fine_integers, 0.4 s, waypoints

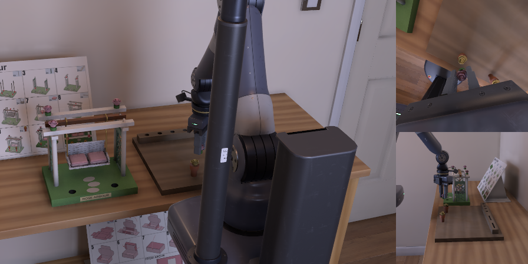R 426 -17 126, 0 0 -100, 73 -69 0, 23. Base. Camera -956 584 1021, 80 -34 -49, -35 -93 8
42641,-1734,12609,28842,12418,-8,2342,0,0,0

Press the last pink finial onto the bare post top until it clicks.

45344,8108,21701,30894,5736,-48,90,16,-10,4
